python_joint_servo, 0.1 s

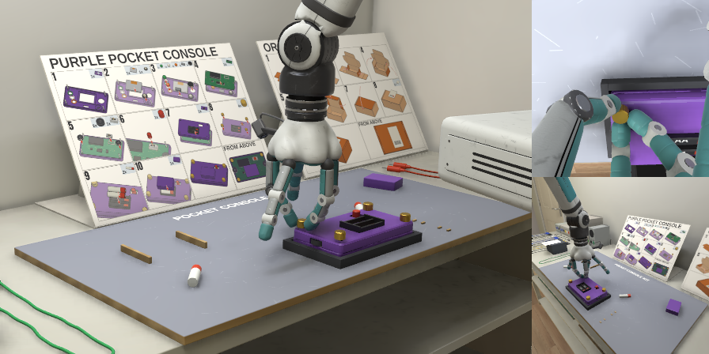R joints -37 28 123 0 28 167, 404 259 60, 0 0 -100, -64 -77 0, 12, tips 0 -13 147, 102 -33 138, 9 11 147, -8 12 147, -101 -33 138. Torso joints 709. Base. Camera -617 859 424, 86 -45 -25, -46 -89 2
arm.servo_j([-0.644, 0.491, 2.153, 0.002, 0.494, 2.908])
arm.gripper.move(0.012)
arm.move_thumb(0.000, -0.013, 0.147)
arm.move_index(0.102, -0.033, 0.138)
arm.move_middle(0.009, 0.011, 0.147)
arm.move_ring(-0.008, 0.012, 0.147)
arm.move_little(-0.101, -0.033, 0.138)
torso.move(0.709)
base.move(0.000, 0.000, 0.000)

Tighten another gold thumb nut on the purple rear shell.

arm.servo_j([-0.642, 0.491, 2.152, 0.002, 0.496, 2.907])
arm.gripper.move(0.000)
arm.move_thumb(0.000, -0.009, 0.145)
arm.move_middle(0.006, 0.009, 0.146)
arm.move_ring(-0.007, 0.010, 0.146)
